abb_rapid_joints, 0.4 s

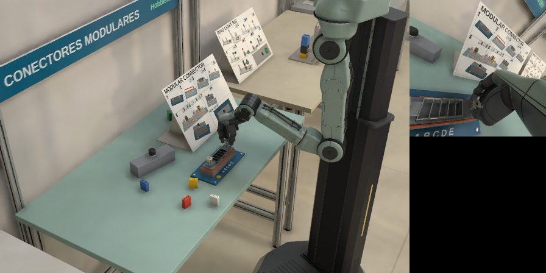R joints 54 -12 129 -24 -88 38, 247 -344 83, 0 -1 -100, -11 -99 0, 11, tips 13 41 148, 33 72 150, 8 70 149, -13 52 67. Torso joints 732. Base. Camera 1389 1144 1335, -47 -69 -55, -82 57 -1
MoveAbsJ [53.7,-12.2,129.1,-24.1,-87.9,37.5], vmax, fine, tool0;
g_MoveTo 11.1;
Set_thumb [13.1,40.9,147.9];
Set_index [33.3,71.7,149.7];
Set_middle [7.9,70.5,148.6];
Set_ring [-13.4,52.2,67.3];
Set_torso [732.0];
Set_base [0.0,0.0,0.0];

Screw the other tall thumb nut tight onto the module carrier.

MoveAbsJ [50.6,-9.7,127.1,-29.8,-93.6,46.6], vmax, fine, tool0;
g_MoveTo 0.0;
Set_thumb [32.4,76.7,131.7];
Set_index [27.5,52.0,140.9];
Set_middle [7.5,60.3,143.8];
Set_ring [-13.4,52.3,67.3];
